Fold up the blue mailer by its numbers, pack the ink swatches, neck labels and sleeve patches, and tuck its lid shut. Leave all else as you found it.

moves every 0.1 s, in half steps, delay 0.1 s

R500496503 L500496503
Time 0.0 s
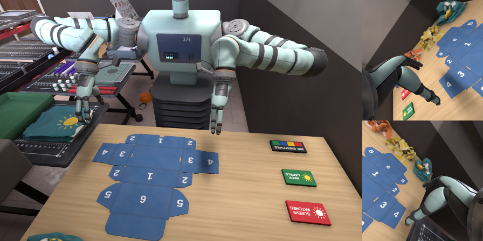C540 R428590370500600500483500401081t513490603i518589604m503590605e374546441 L522595362500600500517500599081t513510603i518411604m503410605e599566395

R500490503 L500490503e502484501
R502474504e503478503 L500476503e504452508
R501458506497500500500e505458507 L502458504497500500500e504428514
R501448506e507448508 L502446507e503422515
R502444504500500500500e509446505 L501444506e500426513
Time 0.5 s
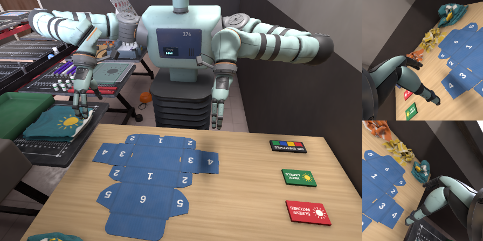C540 R428583370500600499483499401081t513490603i518589604m503590605e374541442 L522588362500600499517501599081t513510603i518411604m503410605e600556397

R500448500e510448503 L500448500e497432510
R500464500e506460502 L501462498e497452507
R501470498e506466502 L500468500e497458507
R501474498e506468499 L500476500503500500500e498460506
R500488500500500500500e504478498 Le497474503
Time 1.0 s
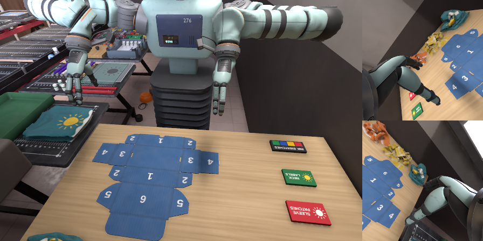C540 R428572370500600500483500401081t513490603i518589604m503590605e376527444 L522577362500600500517500599081t513510603i518411604m503410605e600539400

L500496503
hold
hold
hold
B499499500
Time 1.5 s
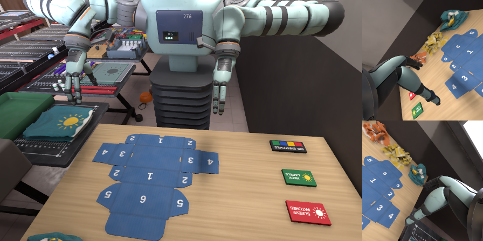C540 R428572370500600500483500401081t513490603i518589604m503590605e377525444 L522577362500600501517499599081t513510603i518411604m503410605e599535401

B492495502
B480487506
B469479509
B463475510
B464476509
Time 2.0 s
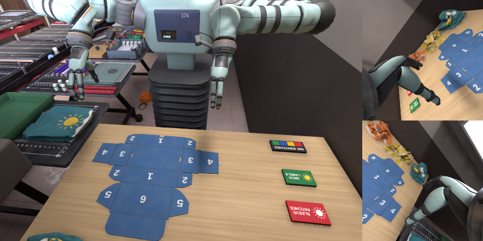C540 R427572378500600500485500401081t513490603i518589604m503590605e373524451 L520577372500600501515499599081t513510603i518411604m503410605e597535411

B472482507
B485491504
hold
hold
hold
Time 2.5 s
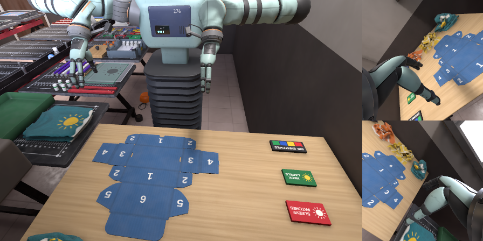C540 R423571390500600500487500401081t513490603i518589604m503590605e369525460 L516576385500600500513500599081t513510603i518411604m503410605e593535427

hold
hold
hold
hold
hold
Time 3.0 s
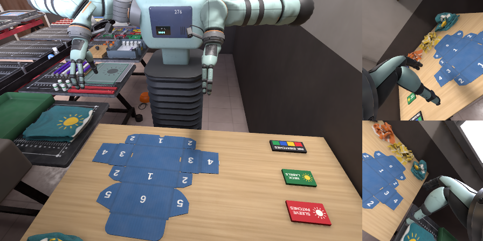C540 R423571390500600499487499401081t513490603i518589604m503590605e368524461 L516576385500600500513500599081t513510603i518411604m503410605e593535426

hold
hold
R502496504500500497500
R507498508501502493500
R518502507504506483500
